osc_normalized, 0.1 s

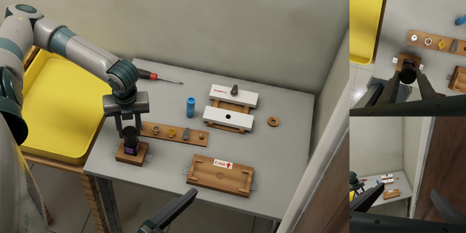R 429 -178 664, 64 57 -52, 62 -78 -9, 128. L 357 401 127, 0 0 -100, 99 -12 0, 42. Base. Camera 287 -406 1260, 16 58 -80, 97 -25 1

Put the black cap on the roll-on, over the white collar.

[0.000, 0.000, 0.000, 0.000, 0.000, 0.000, -1.00, -0.004, -0.004, -0.009, 0.003, -0.001, -0.105, 0.44, 0.000, 0.000, 0.000]
